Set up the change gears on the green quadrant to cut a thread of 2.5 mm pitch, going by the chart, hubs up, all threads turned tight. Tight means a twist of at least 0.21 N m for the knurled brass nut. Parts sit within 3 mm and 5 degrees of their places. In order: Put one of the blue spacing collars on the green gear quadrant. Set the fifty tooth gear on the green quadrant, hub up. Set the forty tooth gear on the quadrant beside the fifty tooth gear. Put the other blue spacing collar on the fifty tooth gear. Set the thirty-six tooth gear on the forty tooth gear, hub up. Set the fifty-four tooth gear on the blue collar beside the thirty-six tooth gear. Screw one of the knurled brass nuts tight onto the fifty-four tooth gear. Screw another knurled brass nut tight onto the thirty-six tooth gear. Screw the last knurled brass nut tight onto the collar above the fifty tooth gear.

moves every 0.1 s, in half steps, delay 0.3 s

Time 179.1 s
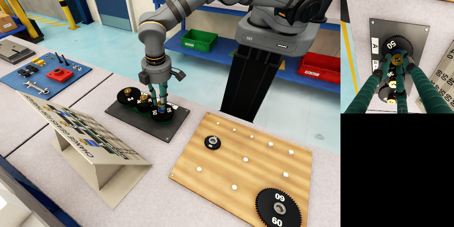C548 R482626376500600500521500402031e534531391

R499500502499610502500
R499500502499612502500
R499500502499612502500e507520501
R499500502499610502500
R500500500499610502500
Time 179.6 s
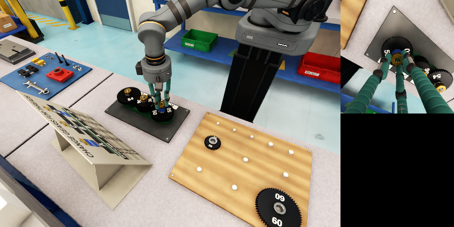C548 R481626376500600500427500432031e535535391

R500500500500610500500
R500500500500612500500
R500500500499612502500
R502500501499612502500
R502500501498610499500e504522501
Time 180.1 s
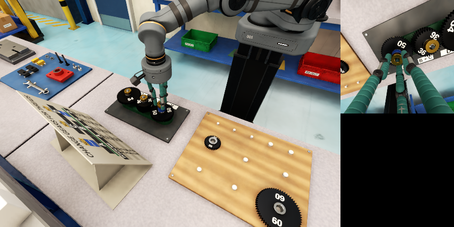C548 R481626376500600500404500529031e536539391

R502500501498602499500
R500500500500564500500
R500500500500524500500
hold
hold
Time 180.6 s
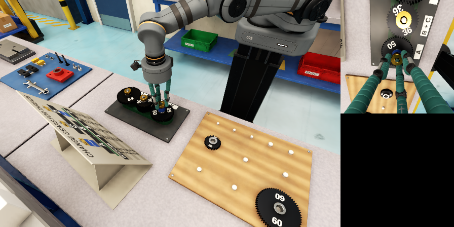C548 R481627376500600500475500597031e537543392

R500500500500498500510
R500500500500490500506
R500500500500452500500
R500500500500412500500
R500500500500392500500
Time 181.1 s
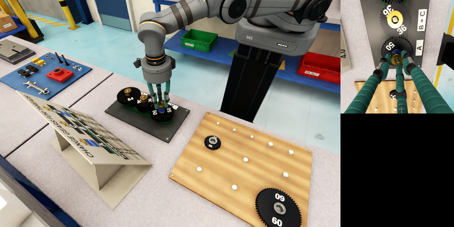C548 R481627376500600500485500599032e537544392

R500500500500390500500e502486501
R500500500502390501500
R500498500502390501500
R500498500500390500500
R500500500501390498500e496490499
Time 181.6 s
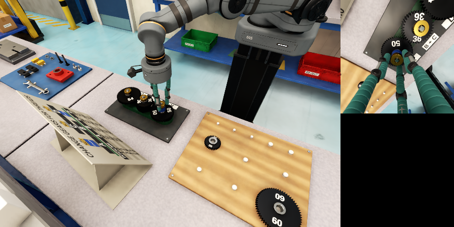C548 R481627376500600500421500561037e537540392

R500500500500390500500
R500500500500390500500
R500500500500390500500
R500500500501390498500
R500500500500390500500e494490500
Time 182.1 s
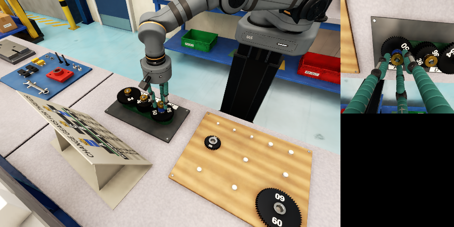C548 R481626376500600500411500454037e536535391

R500500500500388500500
R500498500502390501500
R500500500502390501500
R500502500501390498500e497492500
R499500502501390498500
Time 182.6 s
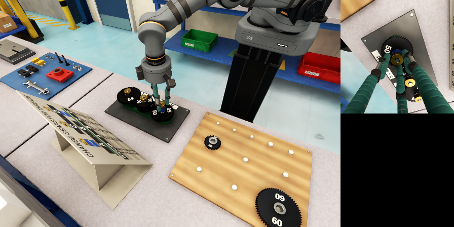C548 R481627376500600500485500401037e534533391

R500500500501390498500
R501500498500392500500
R500500500500392500500
R500500500500390500500e494494500
R500500500500390500500
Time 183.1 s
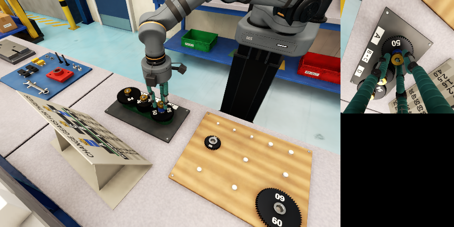C548 R481627376500600500577500437037e533529391

R500500500502396501487
R500500500503434500500
R500498500501482498500
R500500500500540500500
R499500502499588502500
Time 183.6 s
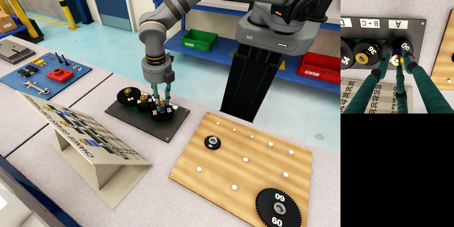C548 R481627376500600500595500532036e532526391

R499500502499608502492e512516502
R499500502500612500500
R500500500498610499500
R499500502497610500500
R500500500499610502500
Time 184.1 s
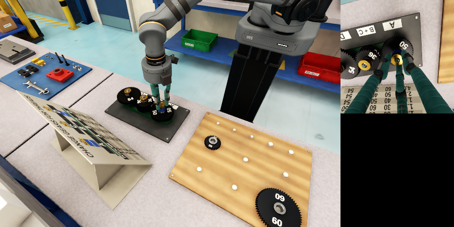C548 R482627376500600500599500490030e532528391

R500500500500612500500e510516501
R499500502500612500500
R499500502499612502500
R499500502499610502500
R500500500499610502500
